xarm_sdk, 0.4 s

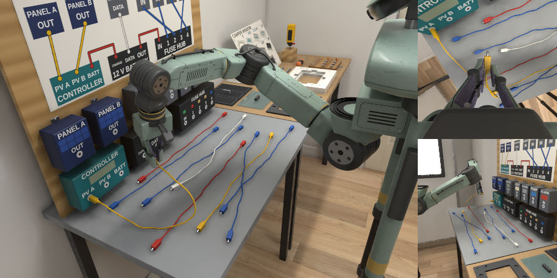R 685 253 174, 21 -11 -97, -43 -90 1, 12. Base. Camera 174 795 648, 45 -73 -51, -87 -49 -6
arm.set_servo_cartesian([684.6, 252.8, 174.1, 179.6, -13.6, -25.1])
arm.set_gripper_position(84)
base.move(0.0, 0.0, 0.0)

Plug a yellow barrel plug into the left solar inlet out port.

arm.set_servo_cartesian([723.5, 347.2, 208.2, 179.9, -14.4, -5.7])
arm.set_gripper_position(0)
base.move(0.2, 0.1, 0.0)
